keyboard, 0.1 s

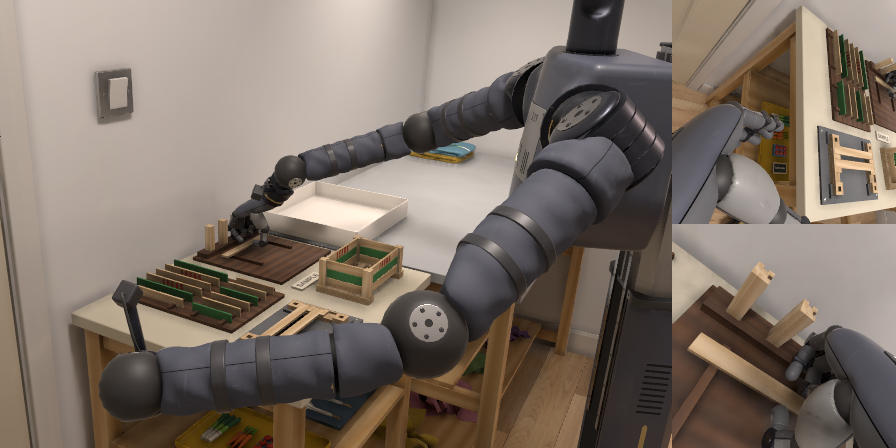R -181 597 1485, 0 100 0, -88 0 48, 15, tips 17 26 106, 17 68 108, 6 43 74, -10 40 66, -21 39 60. L -163 498 812, 59 26 77, 77 -49 -42, 96, tips 15 12 123, 21 -106 124, 4 -106 125, -13 -107 122, -28 -104 102. Camera 609, 1 34 94, 100 -4 0

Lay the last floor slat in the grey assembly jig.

R> x6 thumb 0 2 0 index 1 -2 0
